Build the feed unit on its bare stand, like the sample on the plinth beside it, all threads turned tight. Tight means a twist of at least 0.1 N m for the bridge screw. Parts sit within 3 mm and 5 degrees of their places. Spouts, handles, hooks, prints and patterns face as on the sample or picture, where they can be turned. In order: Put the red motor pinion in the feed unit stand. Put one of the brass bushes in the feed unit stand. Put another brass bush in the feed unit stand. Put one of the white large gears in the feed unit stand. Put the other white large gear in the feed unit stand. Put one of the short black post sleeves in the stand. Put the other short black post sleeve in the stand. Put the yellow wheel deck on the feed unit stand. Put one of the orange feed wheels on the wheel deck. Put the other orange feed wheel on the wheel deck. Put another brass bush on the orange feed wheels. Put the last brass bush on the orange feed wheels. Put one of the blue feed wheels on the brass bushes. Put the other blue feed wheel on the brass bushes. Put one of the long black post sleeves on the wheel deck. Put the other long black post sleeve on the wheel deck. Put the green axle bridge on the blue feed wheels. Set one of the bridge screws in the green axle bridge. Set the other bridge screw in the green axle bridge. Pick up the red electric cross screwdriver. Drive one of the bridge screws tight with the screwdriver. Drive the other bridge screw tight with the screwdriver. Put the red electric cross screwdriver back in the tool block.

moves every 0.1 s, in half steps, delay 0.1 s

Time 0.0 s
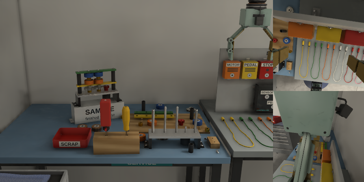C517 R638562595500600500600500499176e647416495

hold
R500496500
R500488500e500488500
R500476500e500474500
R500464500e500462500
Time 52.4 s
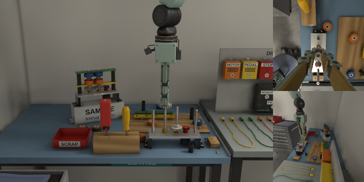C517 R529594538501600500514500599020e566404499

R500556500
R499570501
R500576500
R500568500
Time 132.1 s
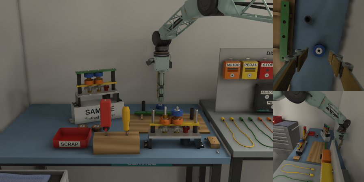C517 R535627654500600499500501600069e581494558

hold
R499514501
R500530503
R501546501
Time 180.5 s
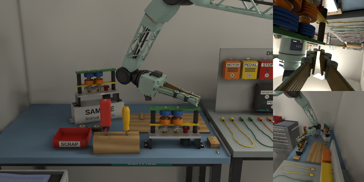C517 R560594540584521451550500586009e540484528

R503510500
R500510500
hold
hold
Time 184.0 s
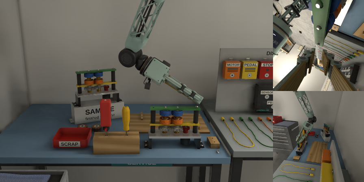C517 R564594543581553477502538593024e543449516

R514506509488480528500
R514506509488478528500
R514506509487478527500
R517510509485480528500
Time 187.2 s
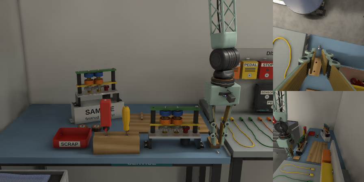C517 R584632524500600500400500492018e579430532

R500526500500498500500
R499536501
R500536500
R500526500
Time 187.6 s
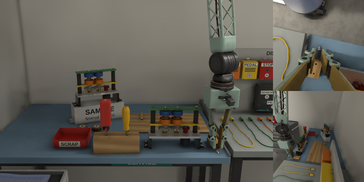C517 R584638524500600500400500492018e577437536

R500518500
hold
hold
hold
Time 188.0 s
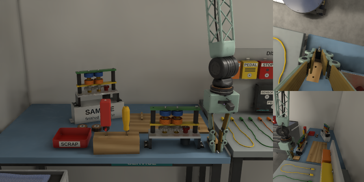C517 R584641524500600500400500492018e577439537

R499502501500498500491
R499502501500498500491
R499502501500500500491
R500502500500500500484
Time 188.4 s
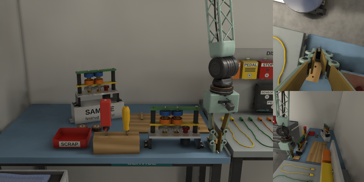C517 R584641524500600500400500491010e577439537

R500500500
hold
hold
hold
R500480497
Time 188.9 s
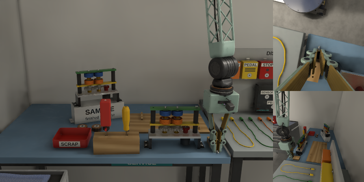C517 R584641524500600500400500491009e577439537

R499460493
R492442491494506497500
R482436492489510494500
R479438492487510493500
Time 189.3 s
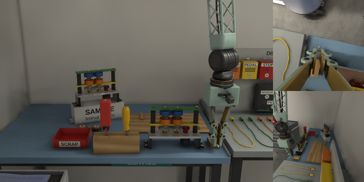C517 R582629522502600497400501495009e578427530

R479452495492510491500
R482466498495510491500
R483472500497508491500
R482472498499508490500
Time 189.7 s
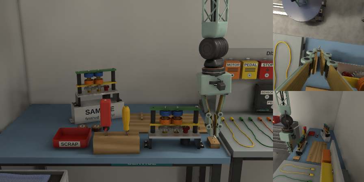C517 R578621521507599492400507501009e576418522

R479470498497510491500
R472466499499510490500
R460458499505512487500
R450452500509514483500
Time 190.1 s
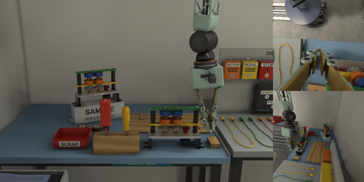C517 R572613521514599492402514510009e572413513

R443452501513514482500
R436454505519512482500
R428454505523512484500
R418456506530510485500
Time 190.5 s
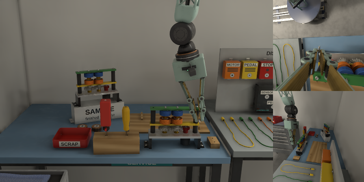C517 R558602522526597502406525522009e560407497

R413462510534508487500
R413466510536504488500
R418470512537502490500
R425476514540502490500
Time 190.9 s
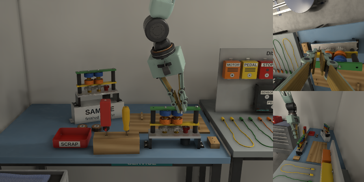C517 R540594524535591523409526533009e547407480

R429482515541500491500
R436488517540500493500
R444488517540500493500
R453494520540498493500
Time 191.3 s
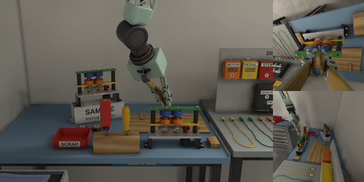C517 R526590528541579546412521542009e533415469

R460496519540498490500
R466500519540498490500
R473502518541500491500
R480504516541500491500
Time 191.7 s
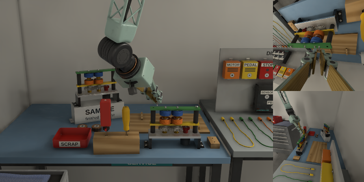C517 R518589532545561565413514548009e520428461

R484506515540498490500
R490510512540498490500
R494512508540498490500
R498512504537498490500
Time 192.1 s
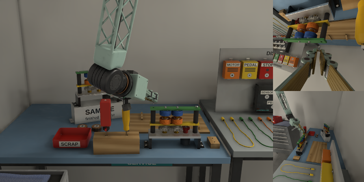C517 R516591534549538579414505551009e509446457

R500512503533498491500
R503516500523498495500
R503520500513498496500
R503514500
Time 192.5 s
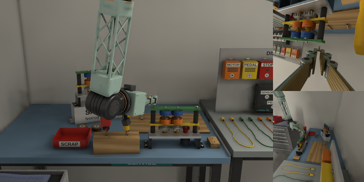C517 R515593535549522584414500550009e502461455

hold
hold
hold
R501506499
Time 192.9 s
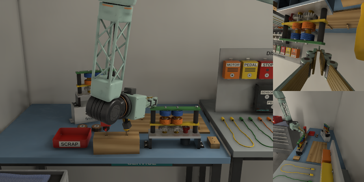C517 R515594535549521585413500550009e502461455

R503510500
R500512500
R500510500
hold
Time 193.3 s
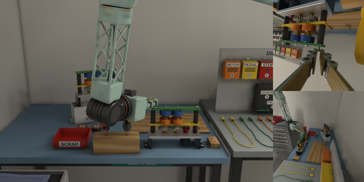C517 R516596535549521584414500550009e501464455

hold
hold
R500504500
R500506500
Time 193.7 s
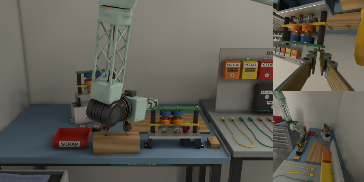C517 R516597535549521584414500550009e501464455

R500508500
R500508500
hold
hold
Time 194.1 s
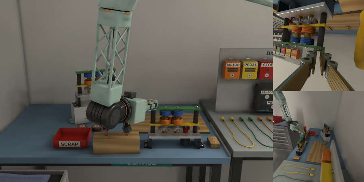C517 R516598535549521585414500550009e501465455

R500502500
R500500500499500501515
hold
hold
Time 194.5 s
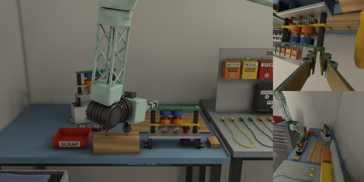C517 R516597534549521584414500550024e501464455

hold
R501498501
R501484501
R499468501
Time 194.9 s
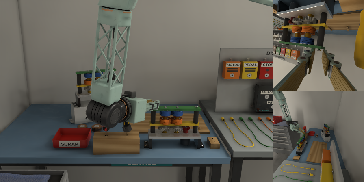C517 R516596535549521584414500550024e501463455

R489448497491496505500
R476438495483492508540
R468444492476490512540
R461466493471488516540
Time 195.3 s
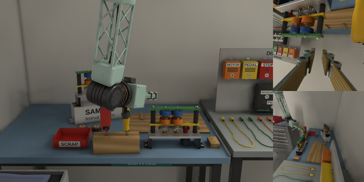C517 R511585534543533584411500545032e508444453

R461478493470488515534
R462482492469488513500
R459488492467486515500
R461488493467486515500
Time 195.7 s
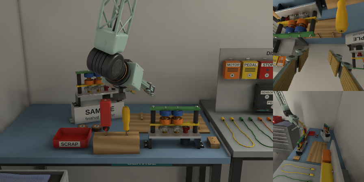C517 R502581532530555578407500536066e519425453

R461488493466486513500
R459492492464486512500
R459494492466486510500
R459494492466486510500
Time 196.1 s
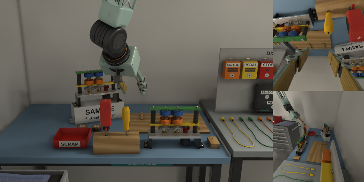C517 R494579530518573565404501526066e530412456

R459494492464486509500
R461496493463486510500
R461498493464486509500
R462498495466486508500
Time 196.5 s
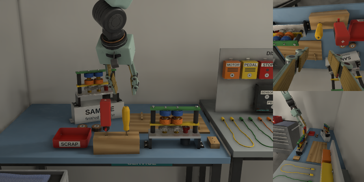C517 R485578528509588547401501517066e538406462

R462498495466486508500
R463498493467486506500
R465500495467488503500
R463504493467488503500
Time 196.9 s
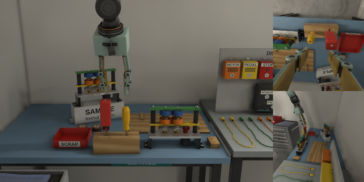C517 R476577526503597524400501506066e542405469

R463506493467488503500
R466504491467488503500
R471506492470490503500
R479510495479492504500
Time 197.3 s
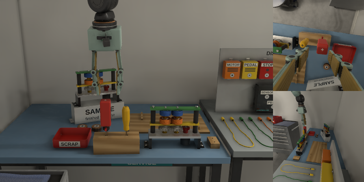C517 R470578525501600506400501498066e541410477

R487508495486496502500
hold
hold
hold
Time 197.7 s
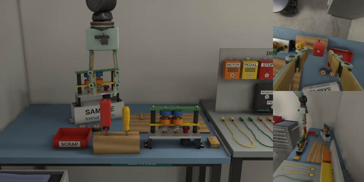C517 R468579525500600500400500496066e541413480

hold
R500514500
R500528500
R500542500
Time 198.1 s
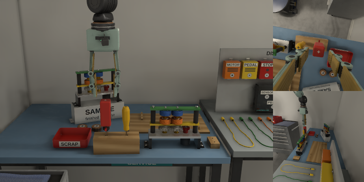C517 R468582524500600500400500496066e540414480

R500546500
R500546500
R500544500
R500536500
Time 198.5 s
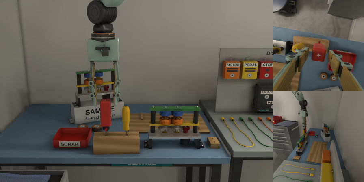C517 R468591525500600499400500496066e536420483

R500526500
R500512500
hold
hold
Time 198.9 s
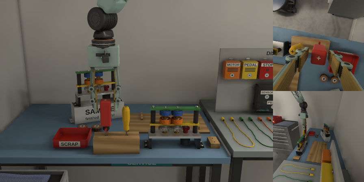C517 R468595524500600500400500496066e535422483

hold
R500500500500500500464
hold
hold
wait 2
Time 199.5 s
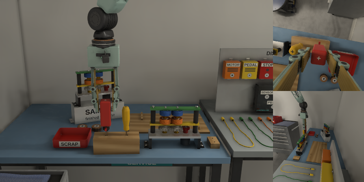C517 R468595524500600500400500496041e535422483

hold
hold
hold
R500482500
R500458500
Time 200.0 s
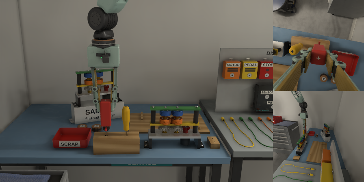C517 R468595524500600500400500496041e536422483

R500424500
R500402500
R500390500
R503388500
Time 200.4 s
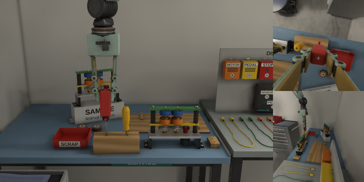C517 R468578524500600500400500496041e543410479

R511392500
R525396504
R547404506
R562414507
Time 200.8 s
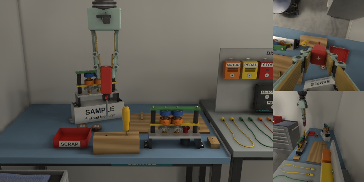C517 R472555525499600500400499496041e554397474

R576426511
R589436512
R597450513
R600458513
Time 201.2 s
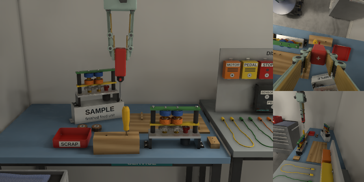C517 R489540527498600500400498496041e570384471

R603468513
R607476514
R610484514
R607488514
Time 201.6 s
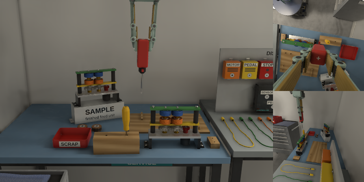C517 R512534530498600500400498496041e585375470

R607494514
R610500514
R610508514
R609516513
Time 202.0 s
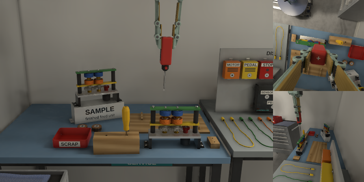C517 R535533533498600500400498496041e598369469

R604526514
R601536514
R586548512
R566554509
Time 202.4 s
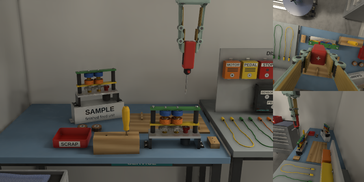C517 R557540536498600499400498496041e606368473

R538550505
R517538500
R503520500
R500506500501500499500
